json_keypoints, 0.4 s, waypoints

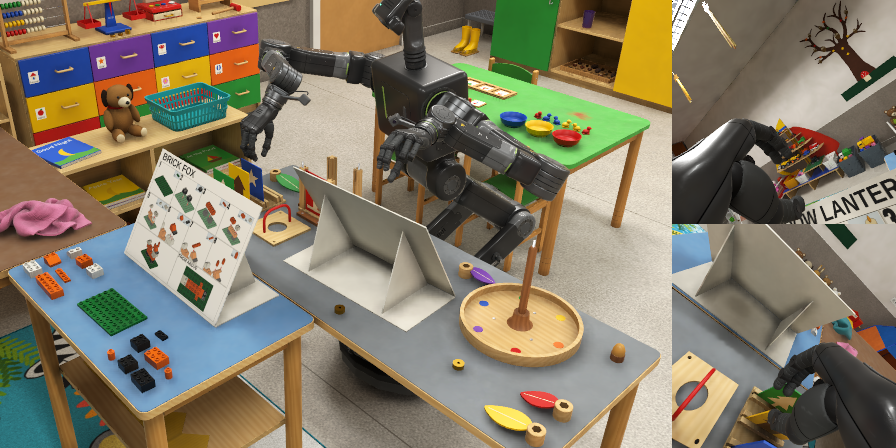R 566 2 942, 5 -2 -100, 96 27 4, 22, tips 14 28 124, 23 65 125, 7 65 126, -10 40 66, -21 39 60. L 442 475 1072, 67 37 -64, -56 -31 -77, 46, tips 15 -16 124, 24 -77 125, 6 -77 125, -10 -41 66, -22 -39 60. Base. Camera 1268 1744 1812, -41 -76 -51, -88 47 2
{"right": {"points": [560.0, 4.7, 1061.9, 545.7, -3.2, 941.1, 586.0, 8.2, 942.9], "thumb": [14.5, 28.4, 124.5], "index": [23.4, 65.3, 125.3], "middle": [6.6, 65.3, 125.7], "ring": [-9.8, 40.5, 66.4], "little": [-20.9, 38.7, 59.9]}, "left": {"points": [361.7, 430.5, 1148.8, 423.7, 465.0, 1046.4, 460.8, 485.7, 1097.3], "thumb": [15.0, -16.0, 124.3], "index": [23.7, -77.1, 125.2], "middle": [6.4, -77.5, 125.1], "ring": [-9.6, -40.7, 65.9], "little": [-21.5, -39.3, 59.6]}, "base": [0.0, 0.0, 0.000]}

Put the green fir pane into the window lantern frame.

{"right": {"points": [646.7, -49.2, 1035.8, 630.0, -54.1, 915.0, 672.3, -42.6, 916.7], "thumb": [15.5, 27.4, 124.4], "index": [23.4, 66.3, 125.3], "middle": [6.6, 66.3, 125.7], "little": [-20.6, 38.7, 60.1]}, "left": {"points": [361.4, 430.6, 1148.8, 423.3, 465.1, 1046.6, 460.3, 485.7, 1097.2], "thumb": [14.8, -15.9, 124.3], "index": [24.1, -77.8, 125.2], "middle": [6.4, -78.2, 125.0], "ring": [-9.6, -40.7, 66.0], "little": [-21.4, -39.0, 59.3]}, "base": [0.0, 0.2, 0.000]}
